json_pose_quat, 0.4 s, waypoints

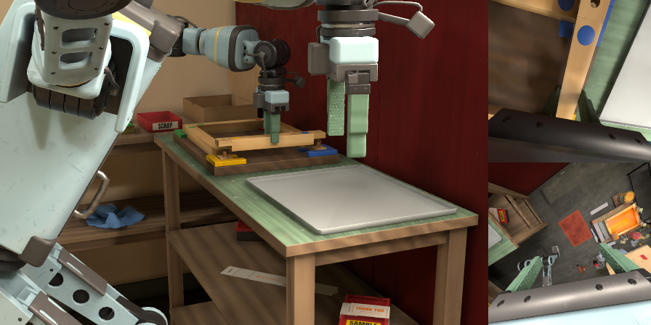R 436 -419 258, 0 0 -100, 0 -100 0, 110. L 425 406 79, -1 0 -100, 27 -96 0, 32. Base. Camera 271 -1186 428, 5 97 -25, 100 -6 -2
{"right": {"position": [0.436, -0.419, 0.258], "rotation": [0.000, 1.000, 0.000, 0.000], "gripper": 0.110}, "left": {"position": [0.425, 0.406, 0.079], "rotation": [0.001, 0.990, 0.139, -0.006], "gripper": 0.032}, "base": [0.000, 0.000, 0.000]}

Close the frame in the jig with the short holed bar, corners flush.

{"left": {"position": [0.426, 0.405, 0.067], "rotation": [0.004, 0.990, 0.138, -0.010], "gripper": 0.020}}
